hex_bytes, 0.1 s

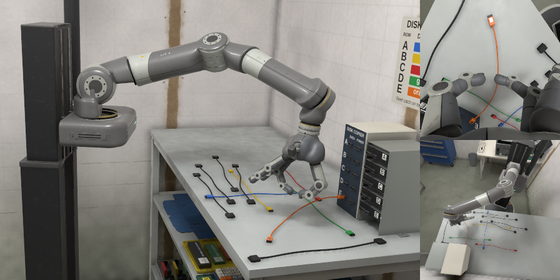R 262 516 1380, -12 99 -6, -80 -6 59, 16, tips 0 -21 158, 30 125 157, 0 19 160, -30 125 157. Base. Camera 613, 1 26 97, 100 -5 0

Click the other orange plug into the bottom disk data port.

8A2827859815921745E43800800800800800800800800800800800800800800800
